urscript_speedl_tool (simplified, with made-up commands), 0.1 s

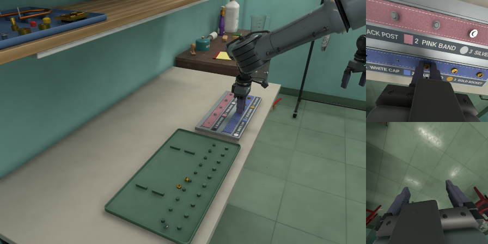R 840 551 1253, 0 100 0, 97 0 23, 94. L 255 593 1080, 0 100 1, 44 -1 90, 20. Base. Camera 627, 0 52 85, 100 1 0

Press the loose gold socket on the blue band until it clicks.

right: speedl(in_tool([0.000, 0.000, 0.000, 0.00, 0.00, 0.00]), a=5)
right: rq_move(0)
left: speedl(in_tool([0.000, 0.001, -0.030, 0.00, 0.00, 0.00]), a=5)
left: rq_move(201)
set_base([0.000, 0.000, 0.00])
